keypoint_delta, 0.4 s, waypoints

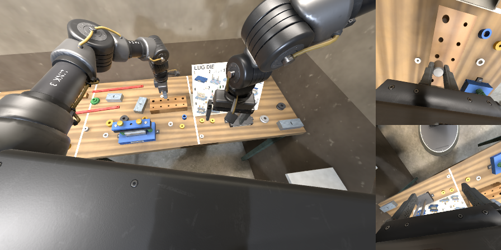R 133 399 245, 0 100 0, -99 0 12, 110. L -138 597 539, 0 100 1, 12 1 -99, 24. Base. Camera 697, 0 88 48, 100 0 0

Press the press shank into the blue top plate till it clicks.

R499500499501499501501500501 L399451401497499523503499476 B500500500
